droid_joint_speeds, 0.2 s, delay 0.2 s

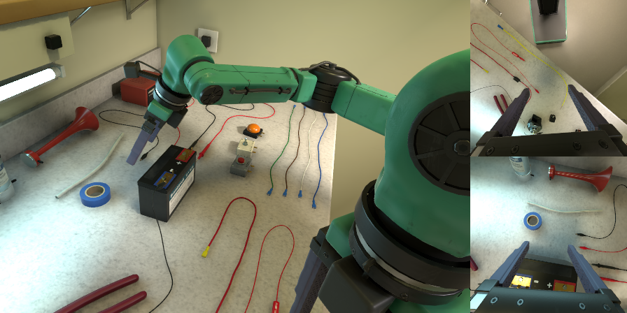R joints 25 85 -17 95 68 -81 -134, 473 -562 123, 33 -28 -90, -64 -77 0, 80. L joints 119 9 -90 84 118 -97 77, 438 -48 228, 0 0 -100, 0 100 0, 80. Torso joints 766. Camera 598 2 510, -44 -69 -57, -88 46 12

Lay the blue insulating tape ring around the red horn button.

[0.86, -0.90, -0.60, -1.05, -0.65, 0.13, -0.35, 0.00, -0.01, -0.03, -0.01, -0.05, -0.01, -0.01, -0.02, 0.00, 0.000]
